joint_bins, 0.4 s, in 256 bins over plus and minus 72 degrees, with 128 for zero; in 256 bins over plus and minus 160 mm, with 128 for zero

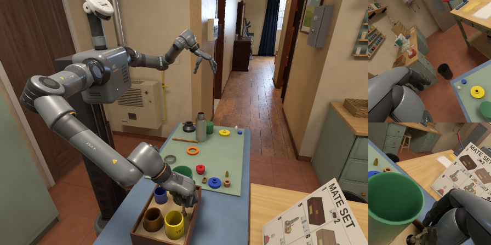R joints 18 97 -55 79 -43 22 142, 516 -543 124, -1 5 -100, 100 -2 -1, 12, tips 16 30 124, 24 58 125, 6 59 125, -13 40 61. L joints 42 60 -21 125 53 -96 51, 567 215 376, 0 0 -100, -100 0 0, 96, tips 17 13 122, 29 -106 123, 6 -107 125, -18 -107 121. Torso joints 802. Base. Camera 589 -1010 663, -12 88 -46, 99 11 -4

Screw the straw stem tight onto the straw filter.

133 107 140 93 139 183 53 67 129 126 128 129 134 128 128 134 128 128 128 131 128 128 128 127 128 128 128 255 128 128 128 128 128 128 128 128 128 128 128 128 128 128 128 128
